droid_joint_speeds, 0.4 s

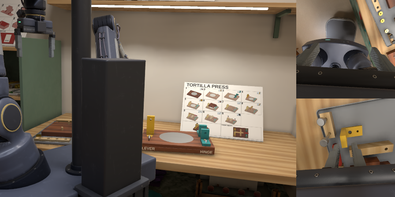R joints 5 30 -56 83 15 63 87, 378 -552 152, 0 0 -100, -57 82 0, 25. L joints -60 23 -6 75 -9 98 55, 305 -53 403, 0 0 -100, 0 -100 0, 110. Torso joints 579. Base. Camera -648 466 436, 62 -76 -17, -77 -64 4

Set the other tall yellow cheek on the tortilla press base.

[0.07, 0.08, 0.07, 0.00, 0.04, -0.09, -0.10, 0.77, 0.00, 0.00, 0.00, 0.00, 0.00, 0.00, 0.00, 0.00, 0.000, 0.000, 0.000, 0.000]
